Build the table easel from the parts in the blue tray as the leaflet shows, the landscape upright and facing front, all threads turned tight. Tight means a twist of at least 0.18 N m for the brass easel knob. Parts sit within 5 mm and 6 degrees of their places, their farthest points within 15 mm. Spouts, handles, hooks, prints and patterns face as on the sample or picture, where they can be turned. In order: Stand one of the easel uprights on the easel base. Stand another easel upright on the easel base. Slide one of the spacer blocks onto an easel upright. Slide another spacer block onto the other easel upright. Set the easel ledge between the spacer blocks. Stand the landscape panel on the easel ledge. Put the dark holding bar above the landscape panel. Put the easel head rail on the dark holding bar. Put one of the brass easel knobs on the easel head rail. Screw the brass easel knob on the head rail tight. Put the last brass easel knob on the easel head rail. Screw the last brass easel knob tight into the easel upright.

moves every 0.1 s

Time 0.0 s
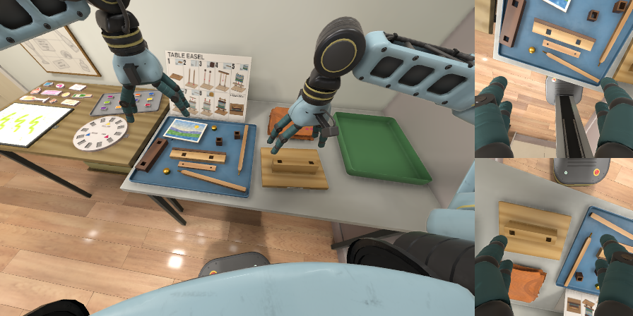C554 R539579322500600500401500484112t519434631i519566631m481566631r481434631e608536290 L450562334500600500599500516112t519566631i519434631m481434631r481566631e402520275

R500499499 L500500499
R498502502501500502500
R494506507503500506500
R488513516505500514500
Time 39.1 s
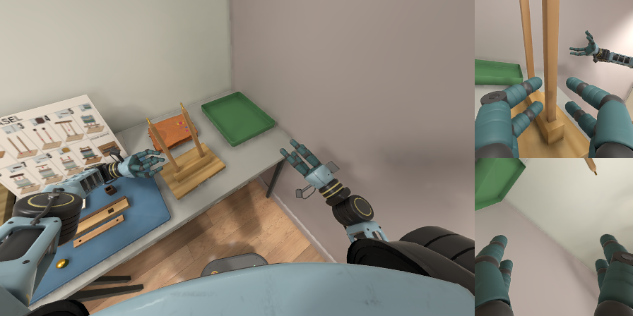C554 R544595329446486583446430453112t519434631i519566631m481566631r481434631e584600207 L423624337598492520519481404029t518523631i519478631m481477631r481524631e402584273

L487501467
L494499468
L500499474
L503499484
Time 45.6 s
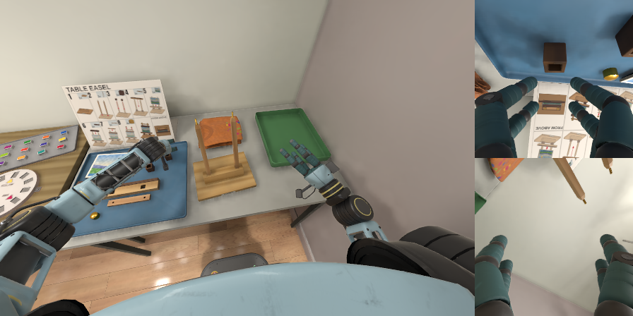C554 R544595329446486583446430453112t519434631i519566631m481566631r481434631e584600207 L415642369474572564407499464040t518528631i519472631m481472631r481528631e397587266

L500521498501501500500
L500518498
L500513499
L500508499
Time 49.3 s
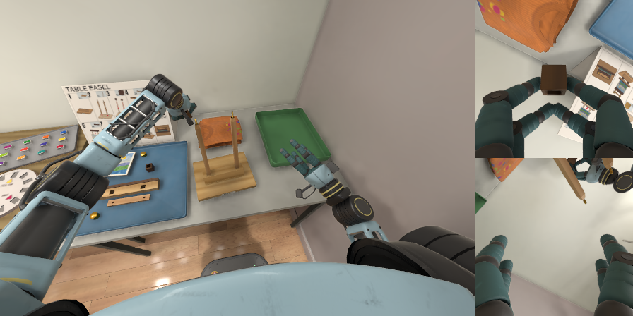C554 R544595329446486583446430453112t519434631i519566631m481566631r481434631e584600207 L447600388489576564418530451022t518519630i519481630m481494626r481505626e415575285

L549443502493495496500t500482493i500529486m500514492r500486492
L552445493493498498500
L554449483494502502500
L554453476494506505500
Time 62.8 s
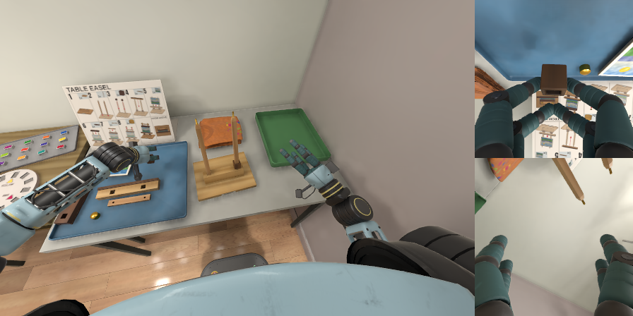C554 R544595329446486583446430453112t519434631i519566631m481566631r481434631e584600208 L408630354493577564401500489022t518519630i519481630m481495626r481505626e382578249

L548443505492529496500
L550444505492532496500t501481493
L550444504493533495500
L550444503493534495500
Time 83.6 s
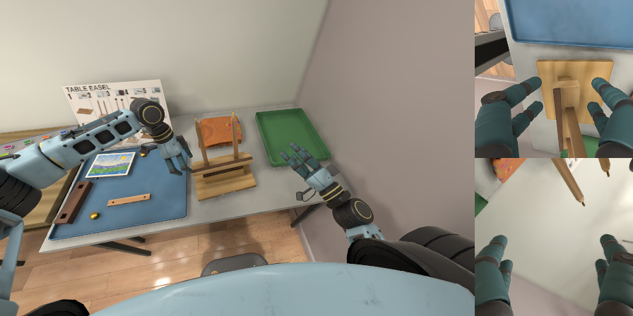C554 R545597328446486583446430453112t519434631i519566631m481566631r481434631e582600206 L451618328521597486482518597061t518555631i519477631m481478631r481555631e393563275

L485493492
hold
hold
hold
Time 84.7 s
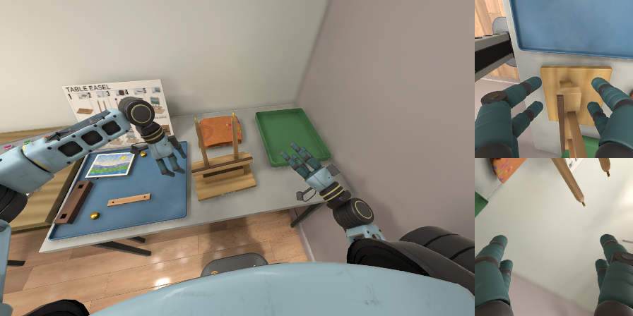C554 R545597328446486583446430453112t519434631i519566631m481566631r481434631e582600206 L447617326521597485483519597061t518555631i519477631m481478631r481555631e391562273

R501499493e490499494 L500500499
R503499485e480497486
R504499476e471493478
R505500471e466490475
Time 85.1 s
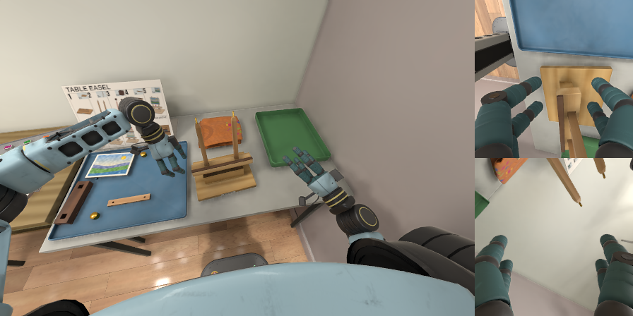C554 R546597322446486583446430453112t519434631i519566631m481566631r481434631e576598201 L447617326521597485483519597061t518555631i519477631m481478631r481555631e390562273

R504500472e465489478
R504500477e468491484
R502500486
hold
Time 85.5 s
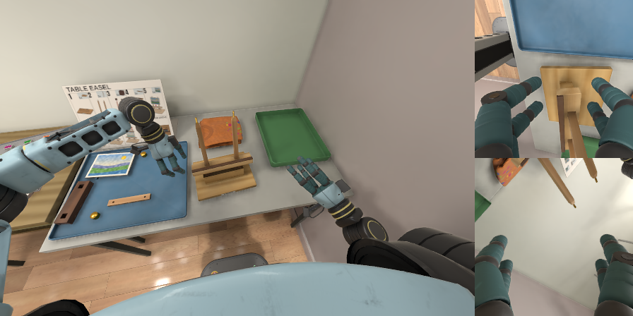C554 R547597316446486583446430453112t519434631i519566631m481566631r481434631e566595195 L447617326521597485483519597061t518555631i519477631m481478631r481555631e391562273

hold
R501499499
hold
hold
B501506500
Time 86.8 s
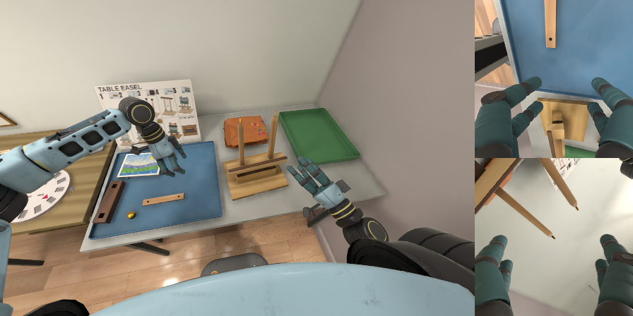C554 R547597316446485583447430453112t519434631i519566631m481566631r481434631e568595195 L447617326521597485483519597061t518555631i519477631m481478631r481555631e394562273

B510564500
B510563501
B509559501
B508554500
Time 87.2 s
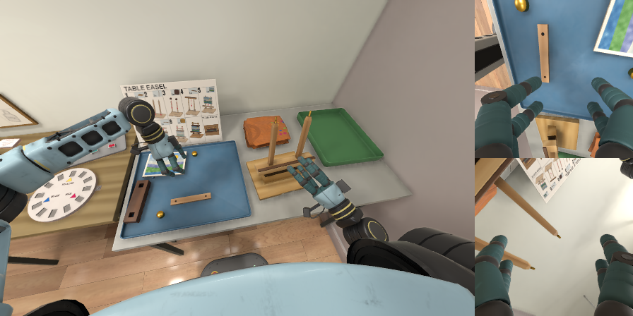C554 R547597316446486583446430453112t519434631i519566631m481566631r481434631e569595195 L447617326522596485483519597061t518555631i519477631m481478631r481555631e394562273

B507547500
B506538500
B505528500
L503499499500500501500 B503518500
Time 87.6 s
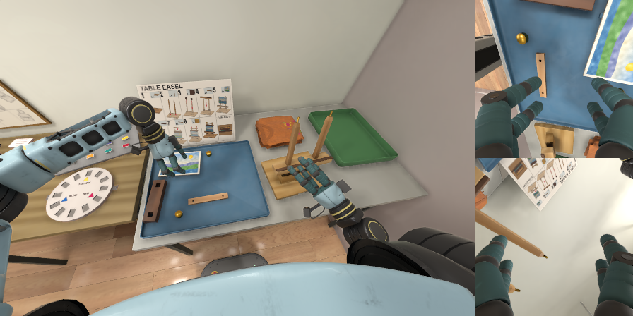C554 R548597316446486583446430453112t519434631i519566631m481566631r481434631e567595195 L448617326522596485483519597061t518555631i519477631m481478631r481555631e393562273

hold
hold
hold
hold
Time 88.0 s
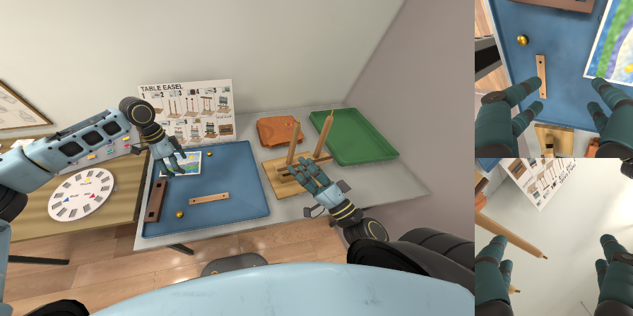C554 R547597316446485583447430453112t519434631i519566631m481566631r481434631e564595195 L447617326521597485482519597061t518555631i519477631m481478631r481555631e390562273

hold
hold
hold
hold
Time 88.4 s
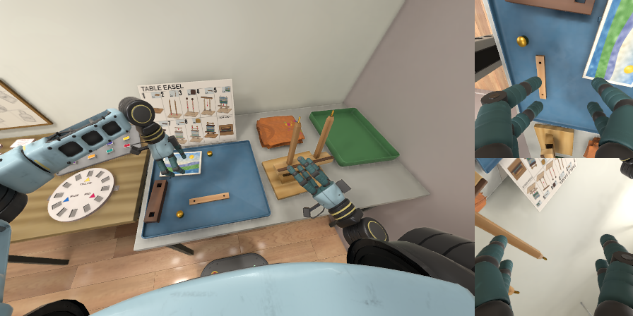C554 R547597316446485583447430453112t519434631i519566631m481566631r481434631e565595195 L447617326521597485482519597061t518555631i519477631m481478631r481555631e391562273

hold
R501502499 L500502499
R500508499e500509500 L500508499e500509500
R500518499e500518500 L500518499e500518500
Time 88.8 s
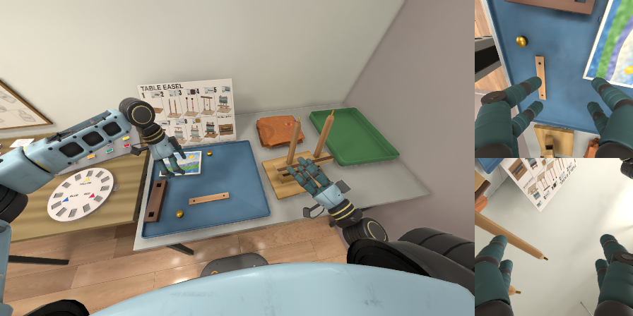C554 R547597316446485583447430453112t519434631i519566631m481566631r481434631e565594195 L447617326521597485482519597061t518555631i519477631m481478631r481555631e391561273

R500526499e500525501 L501526499e500525500
R500530499e498527501 L501529499e501527500
R500528499e498527501 L500528499e501527500
R500524499e500526500 L500524499e500526500
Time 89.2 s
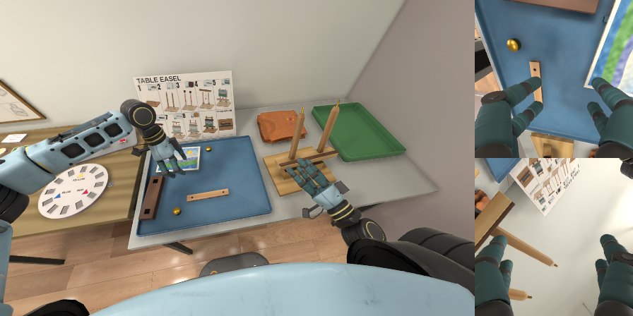C554 R547599316446485583447430453112t519434631i519566631m481566631r481434631e564594195 L447619326521597485482519597061t518555631i519477631m481478631r481555631e391562273

R500517499e504522499 L500516499e500521500
R501508499e504513499
hold
hold
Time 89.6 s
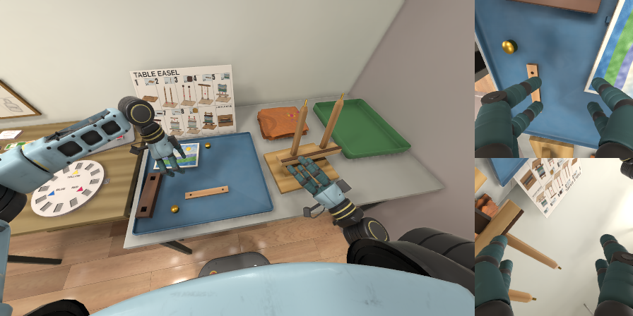C554 R547597316446485583447430453112t519434631i519566631m481566631r481434631e565595195 L447616326521597485482519597061t518555631i519477631m481478631r481555631e390562273

hold
hold
R496500497501496502500t500511500i500490500m500489500r500510500e494504503 L495501503500495503500t500498500i500470500m500469500r500498500
R491499494502491505500t500512500i500488500m500488500r500512500e492508506 L487502508499489506500
R482498490503483509500t500511500i500489500m500489500r500511500 L475503515499480511500
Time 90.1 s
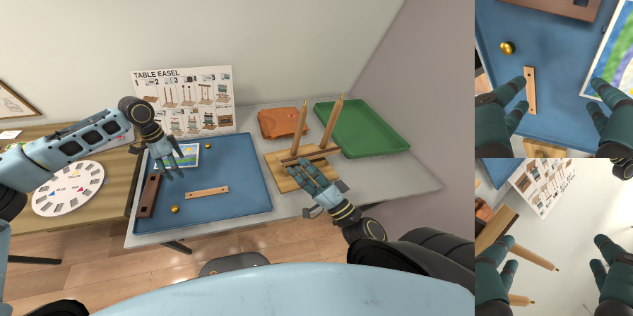C554 R545597314441482579452429448096t519445631i519556632m481556632r481444632e564596196 L444617328518597486474519595083t518553631i519454632m481453632r481553631e391562273

R473497489503477512500t500511499i500490499m500490499r500510499 L465505521499472515500
R464500492498471513500t500511500i500489500m500489500r500511500 L457506527500464519500
R458502497491468512500t500511500i500489500m500489500r500511500 L452507530501459521500
R452508505481467509500t500512500i500488500m500488500r500512500 L449507532503457522500
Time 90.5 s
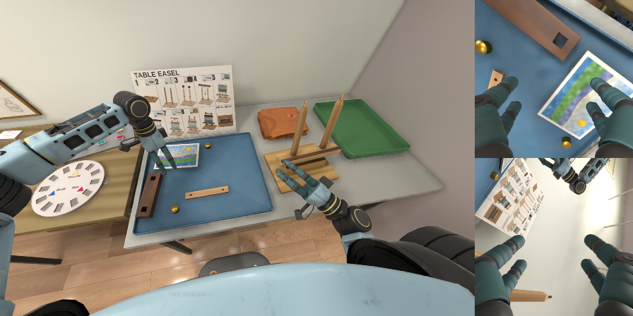C554 R532597312421474556483421441070t519458631i519544631m481544631r481456631e570602203 L429620338502599489434509574089t518553631i519448631m481447631r481553631e393560275

R449512512473470505500t500512500i500489500m500489500r500511500e555515552 L448506532506456522500
R448515518464475501500t500512500i500489500m500489500r500511500 L448507532509456522500
R450516521458480497500t500512500i500488500m500488500r500512500 L448507532511456521500
R453514523453487496500t500505500i500488500m500488500r500512500 L450507530512459520500e518498515
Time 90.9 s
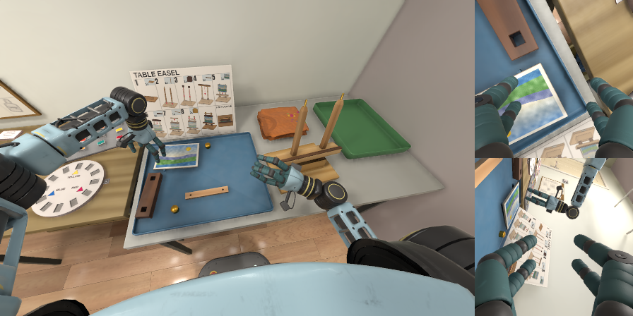C554 R513602318407492537499403477042t519473631i519531632m481531632r481469632e589606222 L410622349481598494406484530089t518553631i519447631m481447631r481553631e397560279

R456512525450493497500t500505500i500495500m500494500r500505500 L455506528513463518500e520498516
R461509526447498499500t500503500i500494500m500494500r500506500 L465504522511472514500
R464507526445502501500t500505499i500494499m500494499r500506499 L475502515509480510500
R467505525443505503500t500511497i500484495m500484495r500516495 L486501507506489506500
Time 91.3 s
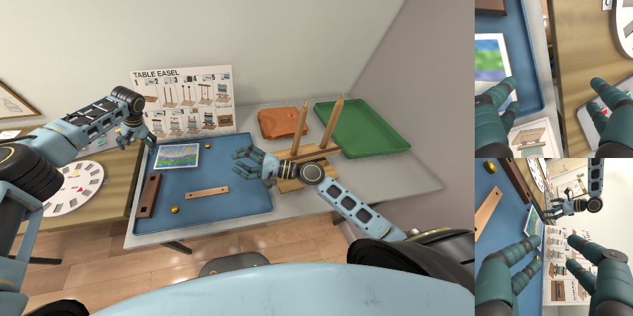C554 R498606327406515531499408540029t519478631i519523631m481522631r481477631e601602249 L398624357467594496406467495089t518553631i519447631m481447631r481553631e403559284

R467505525443508504500t500501500i500499500m500499500r500501500e485500556
R466506524443510504500t500497501e471508547
R465507524443511503500
R463508524443512502500
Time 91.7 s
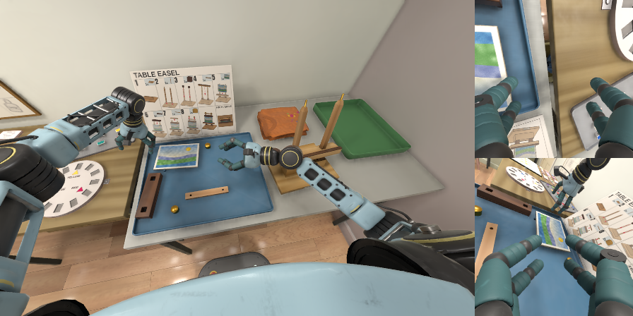C554 R487609336408530525509455589029t519478631i519522631m481522631r481478631e594604267 L397624357466594497406466492089t518553631i519447631m481447631r481553631e403560284

R462509524444513501500i500501500r500499500
R461510522445515499500m500501500 L500499499
R461511521445516497500
R461511520446517496500
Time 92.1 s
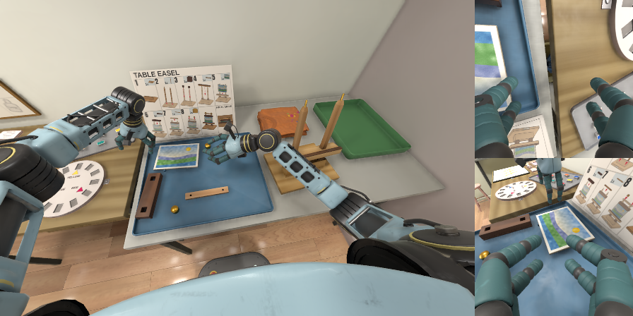C554 R473613344412545515526519595030t519477631i519523631m481523631r481477631e577606280 L397624357466594497406466493089t518553631i519447631m481447631r481553631e404559284

R462512520446518495500
R465513520447519494500
R469515519447520493500
R476516519449520494500
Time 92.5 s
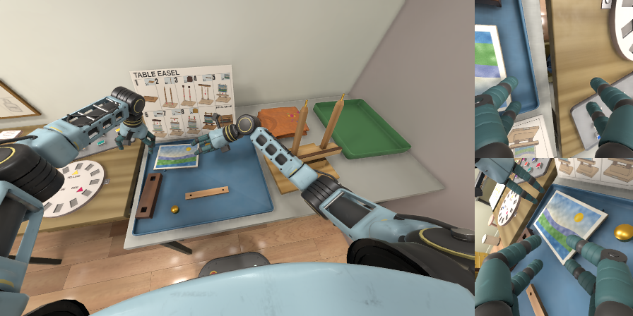C554 R462619351417556501546568558030t519477631i519523631m481523631r481477631e559601291 L397624357466594497406466493089t518553631i519447631m481447631r481553631e404559283

R483516519453519495500
R490513516462516496500
R495509512473512497500
R498505506485507498500
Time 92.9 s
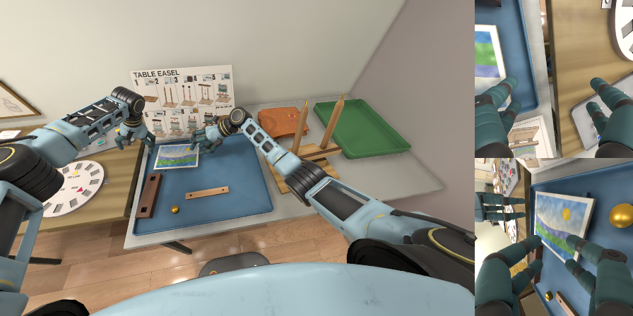C554 R458623356419557490556582515030t519477631i519523631m481523631r481477631e547594297 L397624357466594497406466493089t518553631i519447631m481447631r481553631e404559283

hold
hold
hold
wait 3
R502499500 L502499499
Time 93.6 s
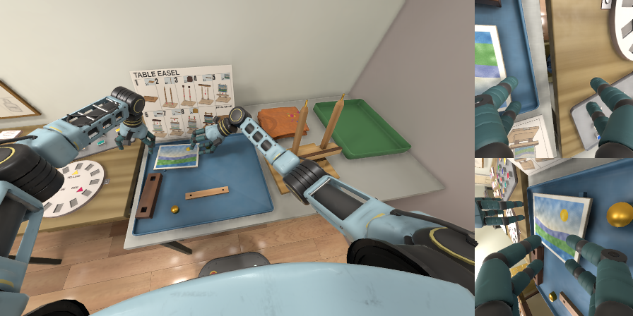C554 R458624357419558490556582512030t519477631i519523631m481523631r481477631e545593298 L397624357466594497406466493089t518553631i519447631m481447631r481553631e404559283

hold
hold
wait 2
R501502498 L501501498
R501506498 L501504498
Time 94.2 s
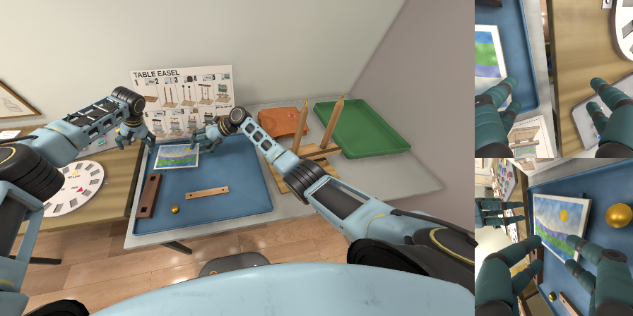C554 R458624357419558490556582512030t519477631i519523631m481523631r481477631e545593298 L398624357466594497406466493089t518553631i519447631m481447631r481553631e404560283

R501511498 L500508498
R501514498 L499512499
R501514498 L500514499
R501511498500500501500 L501514499
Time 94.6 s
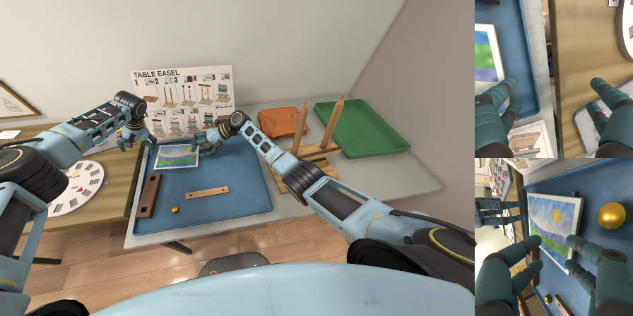C554 R458628357419557490556582512030t519477631i519523631m481523631r481477631e544593297 L397628357466594497406466493089t518553631i519447631m481447631r481553631e405561284

R501508499 L501512498
R501505499 L501509498
L501506499
L502503499
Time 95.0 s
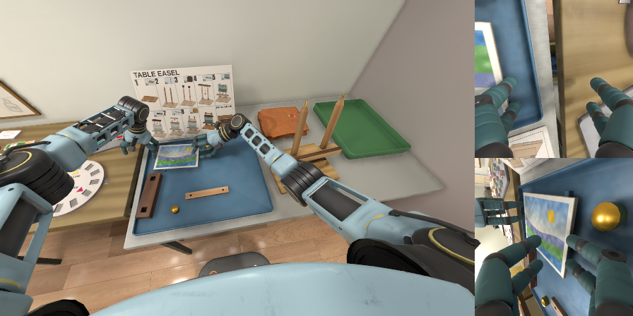C554 R458631357418557490556582512030t519477631i519523631m481523631r481477631e544593297 L397632357466594497406466493089t518553631i519447631m481447631r481553631e406563284

hold
hold
hold
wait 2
R500500498
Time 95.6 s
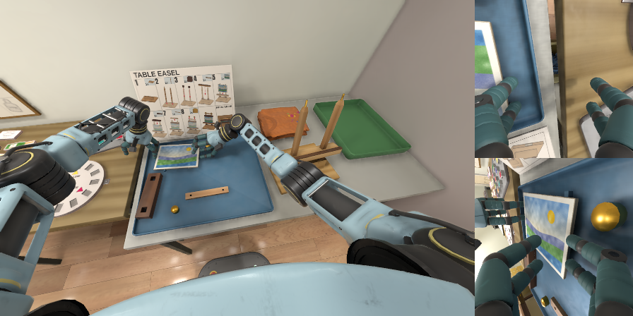C554 R458631357418557490556582512030t519477631i519523631m481523631r481477631e544593297 L398633357466594497406466493089t518553631i519447631m481447631r481553631e406563284

R497500498500500499500
R495500497
R495499498
R496499498
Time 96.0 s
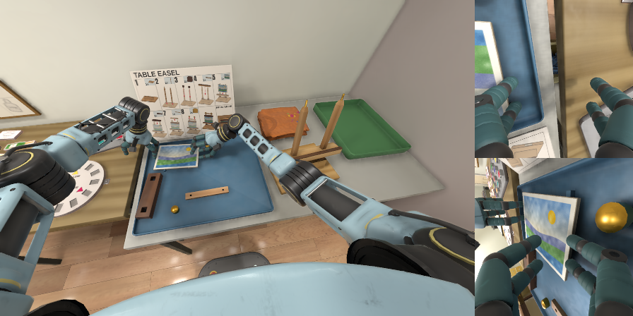C554 R457631357419558490557582511030t519477631i519523631m481523631r481477631e543593297 L398633357466594497406466493089t518553631i519448631m481448631r481553631e406563284

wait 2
Li500498499
hold
Ri500499500 Li500497499m500497499
Li500496499
R500497498 Lm500496499
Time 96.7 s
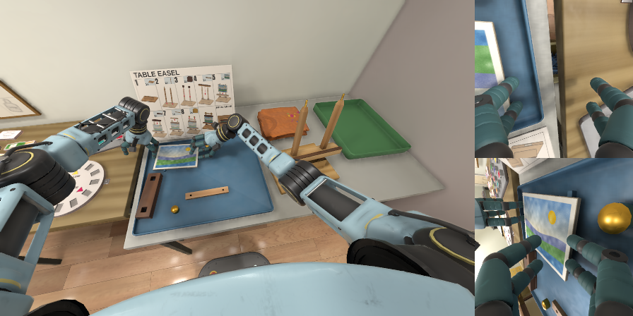C554 R456631357419558490557582511030t519477631i519524631m481523631r481477631e542592297 L397633357466594497406466493088t518553631i519449631m481449631r481553631e406563284

R500495498
R499491498i500498500 Li500495499
R499488498i500497500 Lm500495499
R498486498i500496500
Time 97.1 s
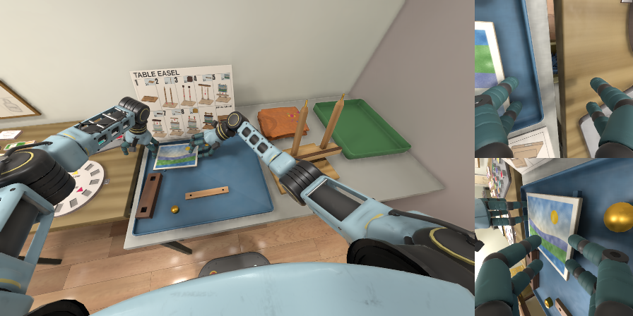C554 R456628357419558490557581511032t519477631i519526632m481523631r481477631e543592297 L397633357466594497406466493088t518553631i519448631m481448631r481553631e406563284

R498485498502499501500 Li500495499
R499486497510497502500i500495499 Lm500495500
R499488495518495503500i500495499 Li500495500
R499491492527495504500 L501500499i500496500
